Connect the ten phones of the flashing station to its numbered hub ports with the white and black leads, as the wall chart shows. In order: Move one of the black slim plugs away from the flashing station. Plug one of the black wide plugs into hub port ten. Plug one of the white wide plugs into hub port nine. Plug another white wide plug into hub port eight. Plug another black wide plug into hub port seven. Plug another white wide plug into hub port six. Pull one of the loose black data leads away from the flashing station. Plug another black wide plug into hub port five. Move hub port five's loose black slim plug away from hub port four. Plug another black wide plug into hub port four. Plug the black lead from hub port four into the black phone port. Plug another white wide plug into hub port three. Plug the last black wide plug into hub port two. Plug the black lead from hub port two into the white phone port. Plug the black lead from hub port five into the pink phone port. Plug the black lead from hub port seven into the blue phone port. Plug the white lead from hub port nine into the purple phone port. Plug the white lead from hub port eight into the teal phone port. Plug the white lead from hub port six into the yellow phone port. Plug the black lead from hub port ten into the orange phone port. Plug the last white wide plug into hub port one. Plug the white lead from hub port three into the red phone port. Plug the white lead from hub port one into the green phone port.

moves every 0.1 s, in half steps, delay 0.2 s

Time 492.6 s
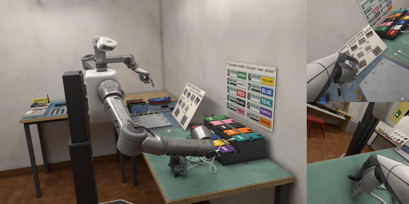C514 R523657522492599489425502566004t517536622i518566623m506547580r489543571e477591476 L479587737500600500400500498000t527414602i531381631m506457570r490459563e370538757

Rt501505500
Rt501505500i500496501
Rt500502500i500499500m500501500
Rt501505498i501495498m500501498r500500498
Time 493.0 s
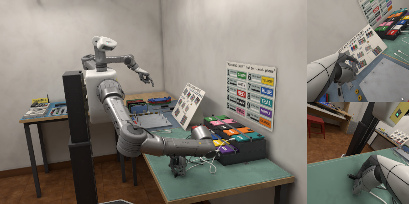C514 R523658522493599489425502566000t518542622i519561623m506547580r489543571e477592476 L479587737500600500400500498000t527414602i531381631m506457570r490459563e370538757

Rt501509496i501492496m500500496r500500497
Rt501509497r500500497
Rt501508497m500500497r500500497
Rm500500497r500500497
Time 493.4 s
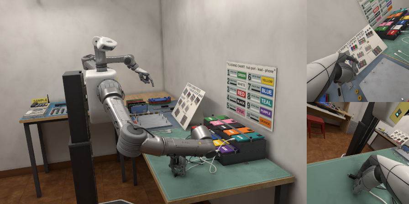C514 R523658522493599488425502566000t518543622i520560623m506547578r489543570e477592476 L479587737500600500400500498000t527414602i531381631m506457570r490459563e370538757

Rm500500497r500500497
R498500500m500500497r500500497
R498492500m500500497r500501497
R498482499498500499500
